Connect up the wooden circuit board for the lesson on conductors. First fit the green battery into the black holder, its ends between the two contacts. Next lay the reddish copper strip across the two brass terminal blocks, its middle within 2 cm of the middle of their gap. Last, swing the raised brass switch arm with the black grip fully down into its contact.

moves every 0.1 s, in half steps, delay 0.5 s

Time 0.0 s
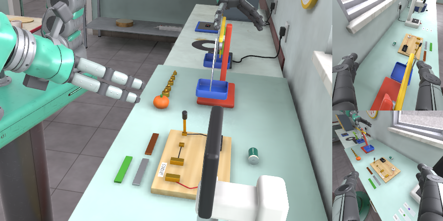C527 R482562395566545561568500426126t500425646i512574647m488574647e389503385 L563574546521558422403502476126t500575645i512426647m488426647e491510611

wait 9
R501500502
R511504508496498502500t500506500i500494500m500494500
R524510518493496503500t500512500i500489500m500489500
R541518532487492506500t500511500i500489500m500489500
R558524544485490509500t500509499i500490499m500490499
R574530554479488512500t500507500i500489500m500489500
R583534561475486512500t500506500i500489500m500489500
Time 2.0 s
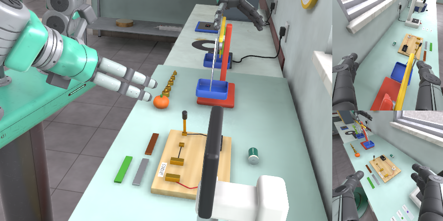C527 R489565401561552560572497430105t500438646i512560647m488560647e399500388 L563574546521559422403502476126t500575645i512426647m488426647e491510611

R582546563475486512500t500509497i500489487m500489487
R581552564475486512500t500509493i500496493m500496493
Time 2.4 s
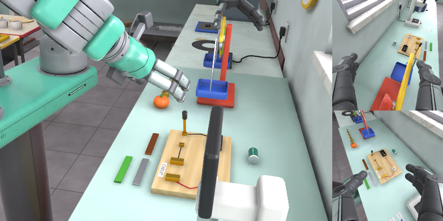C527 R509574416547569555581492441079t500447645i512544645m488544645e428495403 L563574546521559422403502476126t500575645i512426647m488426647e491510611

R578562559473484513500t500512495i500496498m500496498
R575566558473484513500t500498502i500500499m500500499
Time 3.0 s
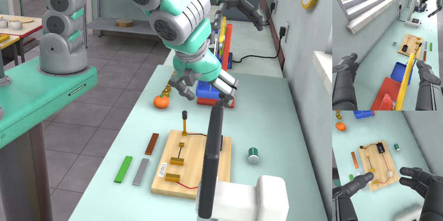C527 R531589434529586541590491457050t500464635i512531631m488531631e458499423 L563574546521559422403502476126t500575645i512426647m488426647e491510611

R568572552476484511500i500503501m500503501
R563566550478486510500
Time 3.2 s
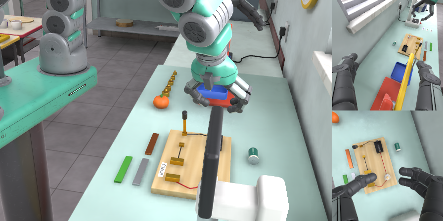C527 R539596439522591534593491463044t500468634i512530630m488530630e469503432 L563574546521559422403502476126t500575645i512426647m488426647e491510611

R556558540479490507500e564586538
R546546532483492506500e551576534
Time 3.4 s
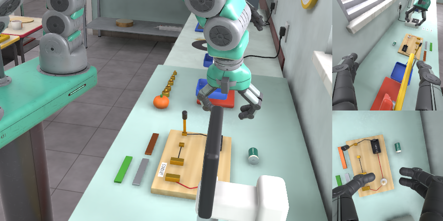C527 R546603445515595526595493469046t500467632i512530630m488530630e480510440 L563574546521559422403502476126t500575645i512426647m488426647e491510611

R530532521489494505500
R521520512492496502500
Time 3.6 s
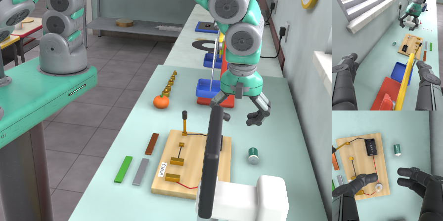C527 R555613453508598516597495477040t500471631i512528630m488528630e493523449 L563574546521559422403502476126t500575645i512426647m488426647e491510611

R512514508
R508508507498498501500
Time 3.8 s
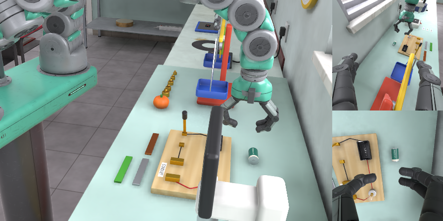C527 R560618456504599511598498481045t500468630i512530631m488530631e497529451 L563574546521559422403502476126t500575645i512426647m488426647e491510611

hold
R503502501
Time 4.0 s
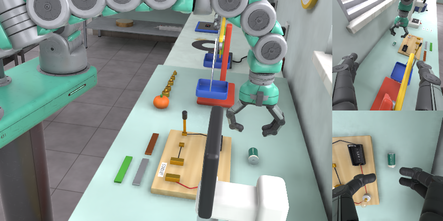C527 R566624460501600503599499485046t500468630i512531631m488531631e504540456 L563574546521559422403502476126t500575645i512426647m488426647e491510611

hold
hold
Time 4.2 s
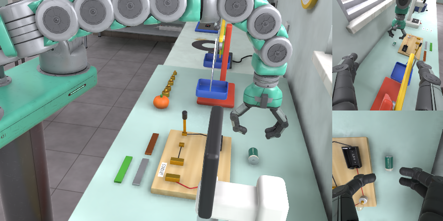C527 R568626462500600501599500487046t500468630i512531631m488531631e506543457 L563574546521558422403502476126t500575645i512426647m488426647e491510611

hold
R500512500500502500500t500503499i500495500m500495500
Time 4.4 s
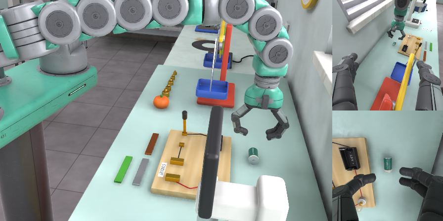C527 R568626462500600501599500487046t500468630i512531631m488531631e506544457 L563574546521558422403502476126t500575645i512426647m488426647e491510611

R499526498
R499544498500504500500t500504500
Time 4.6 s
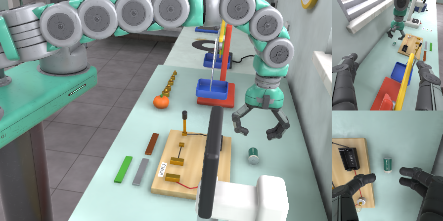C527 R568626462500600500599500487046t500468630i512531631m488531631e507545457 L563574546521558422403502476126t500575645i512426647m488426647e491510611

R501552497500506500500t500503500i500499500m500499500
R500554500t500507498i500496498m500496498
